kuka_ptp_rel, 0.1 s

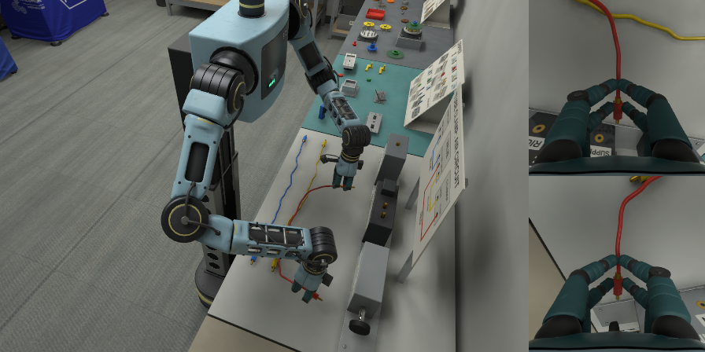R joints -4 53 -23 102 49 -78 -52, 350 -352 72, -5 0 -100, 25 97 -1, 0, tips 19 -6 132, 19 9 132, -19 14 130, -19 -11 130. L joints 22 21 -59 95 32 -91 -20, 354 63 72, -5 0 -100, -24 97 1, 0, tips 19 7 131, 19 -5 132, -19 -11 130, -19 14 131. Torso joints 921. Base. Camera 383 -790 949, -24 65 -72, 93 36 2

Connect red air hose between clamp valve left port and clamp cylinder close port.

R: PTP_REL {A1 2.42, A2 -1.88, A3 -1.91, A4 -0.90, A5 -1.04, A6 -1.12, A7 -1.64}
L: PTP_REL {A1 1.57, A2 -3.02, A3 -1.07, A4 -3.39, A5 -0.22, A6 0.42, A7 -1.83}
